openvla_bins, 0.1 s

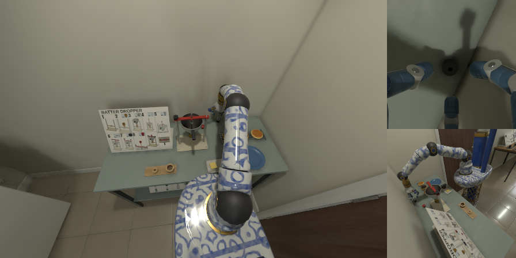R 188 -102 1005, -3 53 85, 6 -85 53, 46, tips 0 -31 146, 27 15 147, -27 15 147. Base. Camera 805, 0 -63 -78

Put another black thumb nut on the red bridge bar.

133 130 135 128 125 122 84 128 128 128 128 128 128 128 128 128 128 128 128
